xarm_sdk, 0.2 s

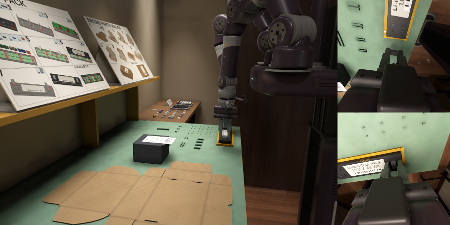R 236 -279 44, 0 -1 -100, -1 -100 1, 23. L 240 -46 63, 0 1 -100, -100 5 0, 23. Base. Camera 226 1053 384, 23 -95 -21, -97 -23 1
right.set_servo_cartesian([235.8, -279.1, 43.8, 179.6, -0.1, -0.4])
right.set_gripper_position(205)
left.set_servo_cartesian([240.1, -45.9, 63.1, 179.8, 0.3, -92.9])
left.set_gripper_position(205)
base.move(0.0, 0.0, 0.0)

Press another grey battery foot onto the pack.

right.set_servo_cartesian([235.6, -278.5, 44.3, 179.8, -0.7, -0.4])
right.set_gripper_position(214)
left.set_servo_cartesian([240.0, -45.6, 62.7, 179.8, 0.3, -92.8])
left.set_gripper_position(120)
base.move(-0.1, -0.1, 0.0)
